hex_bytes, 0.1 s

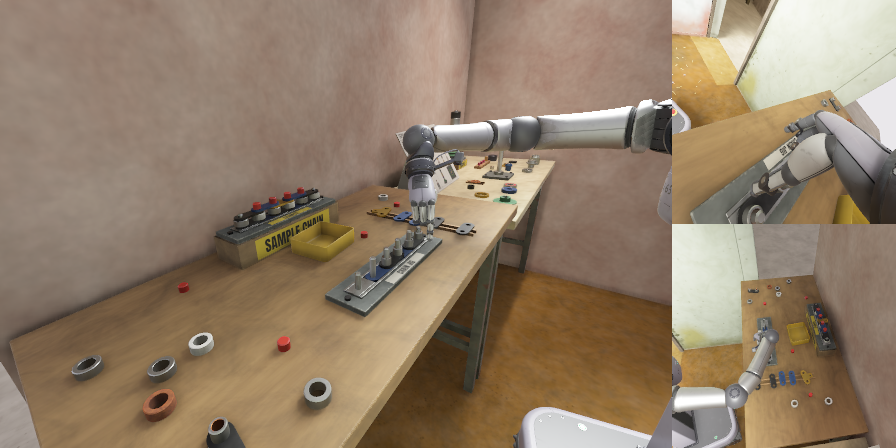R 189 265 604, 14 99 -4, -30 0 -95, 55, tips 12 -7 104, 12 85 105, 5 37 62, -8 34 55. Base. Camera 340, -2 38 93, 100 6 0

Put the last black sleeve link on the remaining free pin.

85587580A81D809713527800800800800800800800800800800800800800800800
